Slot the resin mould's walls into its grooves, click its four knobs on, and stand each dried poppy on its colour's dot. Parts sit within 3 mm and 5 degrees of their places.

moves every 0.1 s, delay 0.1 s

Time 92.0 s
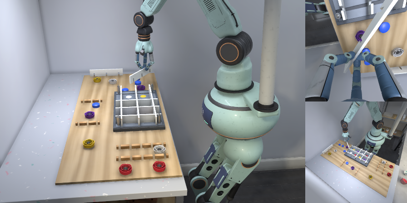C527 R491640622502600504422499563000t500490645i505505644m495505644e538515583

R498500483499517501500
R498500482500518500500
R498499482500518500500
R498499482500517501500
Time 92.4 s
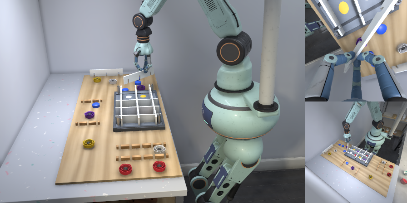C527 R490640614502600503442499581000t500490645i505505644m495505644e538513579

R499500482499517501500
R498500482499518500500
R498500483500518500500
R498501483500517500500
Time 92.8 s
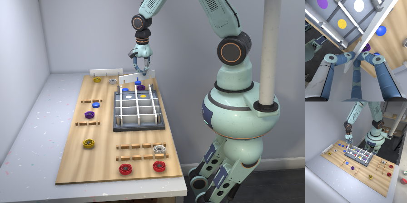C527 R489640606503600503469498595000t500490645i505505644m495505644e539512576

R499501483500517500500
R499503484500516500500
R499508489500510501500
R499512495499505501500
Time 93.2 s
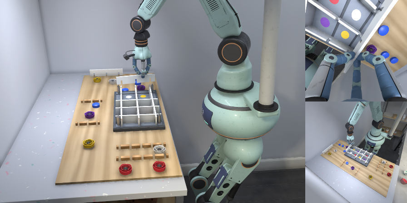C527 R488641600503600503489498599000t500490645i505505644m495505644e538513574

R499508499499502500500
R500503500
hold
hold
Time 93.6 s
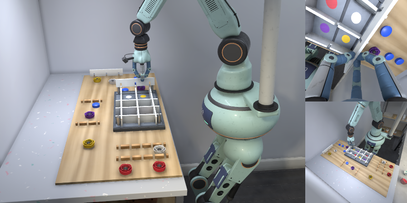C527 R488644599503600502491498600000t500490645i505505644m495505644e536514575

R500504500501500501500
R500509500502500502500
R500513500
R500514500
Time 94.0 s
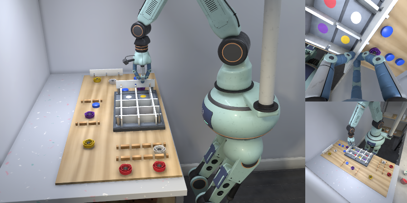C527 R488648599501600504491497600000t500490645i505505644m495505644e535515575

R500512500
R500509500
R500509499
R500511500
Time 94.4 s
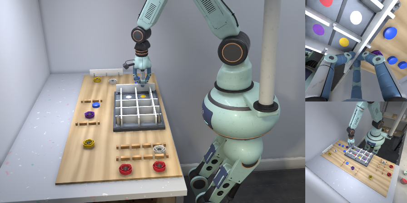C527 R488652599501600504491497600000t500490645i505505644m495505644e532517576

R500508501
hold
R500500499
R500500498
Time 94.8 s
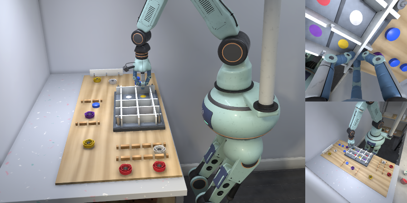C527 R488654599501600503491497600000t500490645i505505644m495505644e530518577

R500501499
R500501501
R500502501
R500503500
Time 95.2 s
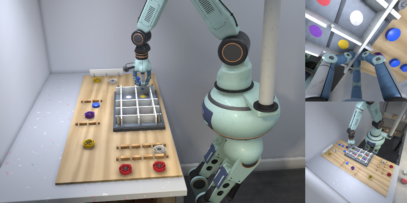C527 R488655599501600504491497600000t500490645i505505644m495505644e530518577

hold
R500501500
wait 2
Rt500521487i476484479m524484479
Rt500501500i499500500m501500500
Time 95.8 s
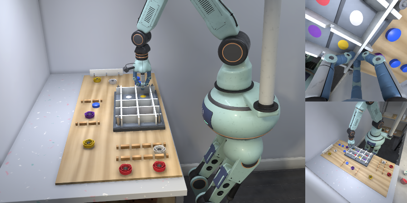C527 R488655599501600504491497600000t500490644i505505644m495505644e530519577

Rt500498500i501501500m499501500
Rt500496500i503502500m497502500
Rt500494500i506502500m494502500
Rt500493501i507502501m493502501
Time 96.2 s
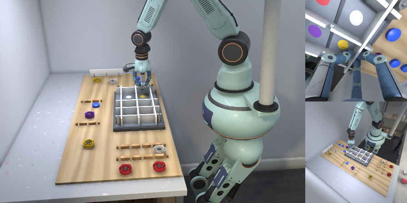C527 R488656599501600503491497600009t500485645i508507644m492508645e529519577

Rt500496501i507502502m493502501
Rt500499501i505501502m495501501
Ri504501501m496501501
Ri505501501m496501501
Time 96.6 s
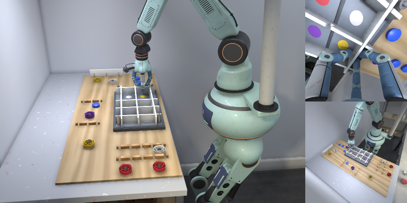C527 R488655599501600504491496600018t500481646i514509645m486509646e529519577

Ri505501501m496501501
R500501500i505501502m495501502
Ri505501502
R500501501i506501502m495501502
R500501502
R500493501m495500501
R500481500
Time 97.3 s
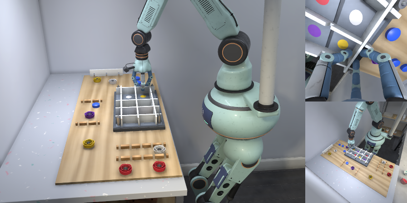C527 R488654599501600504491496600024t500481647i518510647m482510647e530518577

R500471499i500501500m499500500
R500468499i498500499m502500499
R500475499i497499499m503500499
R500489500
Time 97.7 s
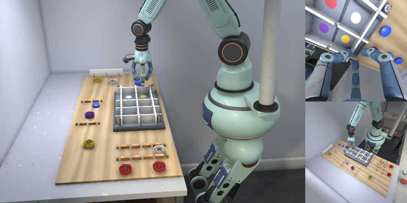C527 R488642599501600504491496600024t500481647i518510647m482510647e539512573

hold
hold
R500500500
B500498500
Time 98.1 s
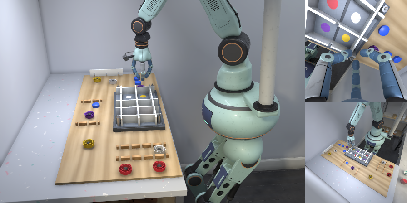C527 R488641599501600504491497600022t500481647i517509646m483510646e539512573

B499491500
B499483500
B498476500
B498473500
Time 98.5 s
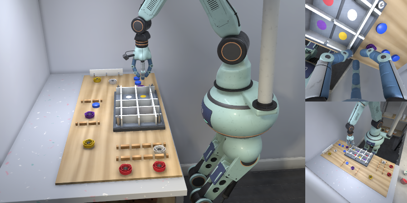C527 R488641605501600504491496600022t500481647i517509646m483510646e539512580

B498474500
B499479500
B499488500
hold
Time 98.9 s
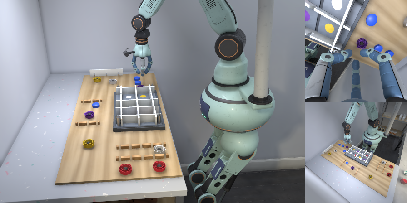C527 R488642615501600503491497600022t500481647i517509646m483510646e538512589

hold
hold
hold
hold
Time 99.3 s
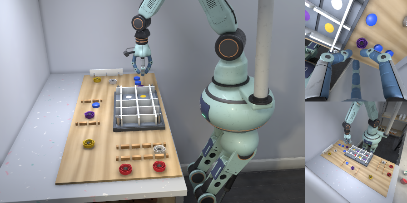C527 R488641614501600504491497600022t500481647i517509646m483510646e539512589

hold
hold
R492498510t500499500i501501500
R482496522
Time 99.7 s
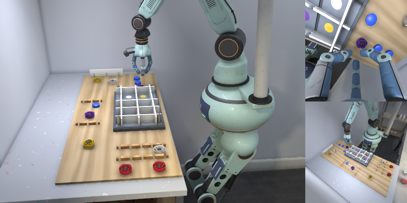C527 R487641616501600504491496600022t500481647i517509646m483510646e538512589

R474496532499500499500
R469498538
R468500540500500499500
R468500540500500499500
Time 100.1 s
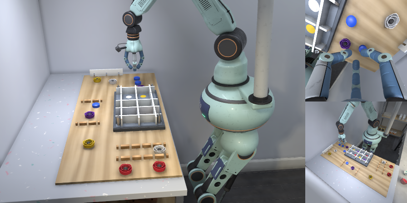C527 R472640634503600502491498600023t500480647i518510647m483510646e530520598

R467500540
R468500540500500500500
R468500540500500499500
R468501540
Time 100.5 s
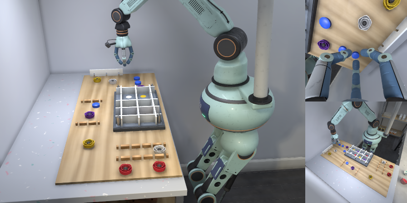C527 R460640649504600501491499600024t500480647i518510647m483510646e520532608

R467504541500499500500
R468508540499499500500
R471516535
R476523528500500500500
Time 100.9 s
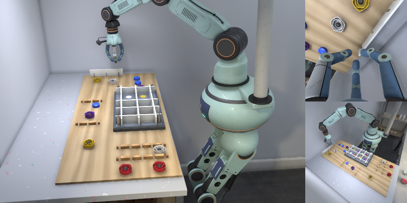C527 R447644666506600500491501600024t500480647i518510647m483510646e511553619

R485524517
R494521507
R498511501
R499503500
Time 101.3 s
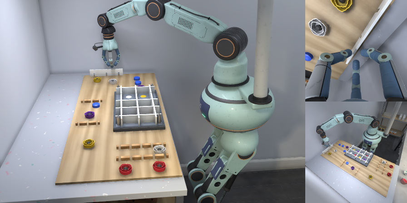C527 R443653670506600500491501600024t500480647i518510647m483510646e508565623

hold
hold
R500506500
R501513500t500505500i496498500m504498500
R500515500
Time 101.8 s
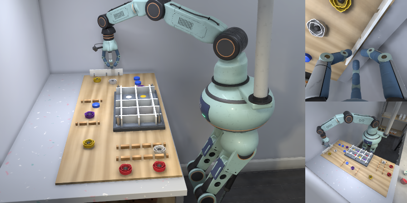C527 R443655670506600500491501600023t500480647i518510647m483510646e508566623

R500513500t500505500i496498500m504498500
R500507500t500505500i496497500m504498500
Rt500505500i496497500m504498500
Rt500505500i496497500m504497500
